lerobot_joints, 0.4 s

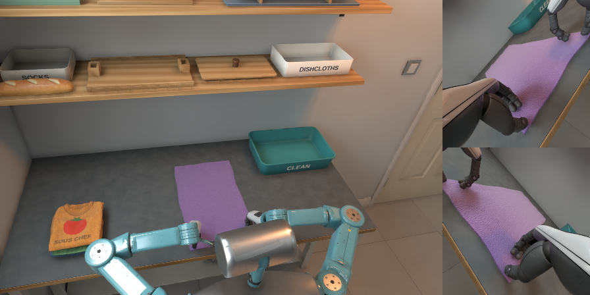R joints 111 45 -79 136 62 -88 75, 503 -119 822, 0 0 -100, 97 25 0, 24, tips 15 28 124, 21 66 125, 4 66 125. L joints 111 45 -78 138 62 -90 77, 496 119 822, -1 0 -100, -97 23 1, 24, tips 15 -28 124, 21 -66 125, 4 -66 125. Torso joints 80. Base. Camera -253 253 1950, 74 -20 -64, -21 -97 7
{"right_j1.pos": 111.2, "right_j2.pos": 45.5, "right_j3.pos": -78.9, "right_j4.pos": 136.2, "right_j5.pos": 61.7, "right_j6.pos": -88.3, "right_j7.pos": 74.6, "right_grip.pos": 25, "right_thumb_x.pos": 15.1, "right_thumb_y.pos": 27.7, "right_thumb_z.pos": 124.1, "right_index_x.pos": 21.1, "right_index_y.pos": 66.4, "right_index_z.pos": 125.4, "right_middle_x.pos": 4.3, "right_middle_y.pos": 66.4, "right_middle_z.pos": 125.2, "left_j1.pos": 110.9, "left_j2.pos": 45.1, "left_j3.pos": -78.5, "left_j4.pos": 137.7, "left_j5.pos": 61.8, "left_j6.pos": -90.1, "left_j7.pos": 77.2, "left_grip.pos": 25, "left_thumb_x.pos": 15.1, "left_thumb_y.pos": -27.7, "left_thumb_z.pos": 124.0, "left_index_x.pos": 21.0, "left_index_y.pos": -66.2, "left_index_z.pos": 125.2, "left_middle_x.pos": 3.9, "left_middle_y.pos": -66.3, "left_middle_z.pos": 124.9, "t1.pos": 80.4, "forward.pos": 0.0, "left.pos": 0.0, "turn_left.pos": 0.0}

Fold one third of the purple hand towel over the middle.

{"right_j1.pos": 110.5, "right_j2.pos": 45.5, "right_j3.pos": -79.4, "right_j4.pos": 136.4, "right_j5.pos": 60.7, "right_j6.pos": -88.1, "right_j7.pos": 74.8, "right_grip.pos": 25, "right_thumb_x.pos": 15.2, "right_thumb_y.pos": 27.5, "right_thumb_z.pos": 124.1, "right_index_x.pos": 21.1, "right_index_y.pos": 66.4, "right_index_z.pos": 125.4, "right_middle_x.pos": 4.3, "right_middle_y.pos": 65.7, "right_middle_z.pos": 125.2, "left_j1.pos": 110.3, "left_j2.pos": 45.2, "left_j3.pos": -78.9, "left_j4.pos": 137.8, "left_j5.pos": 60.9, "left_j6.pos": -89.8, "left_j7.pos": 77.4, "left_grip.pos": 25, "left_thumb_x.pos": 15.2, "left_thumb_y.pos": -27.4, "left_thumb_z.pos": 124.1, "left_index_x.pos": 21.0, "left_index_y.pos": -66.5, "left_index_z.pos": 125.3, "left_middle_x.pos": 3.9, "left_middle_y.pos": -66.4, "left_middle_z.pos": 124.9, "t1.pos": 80.4, "forward.pos": 0.1, "left.pos": 0.0, "turn_left.pos": 0.0}
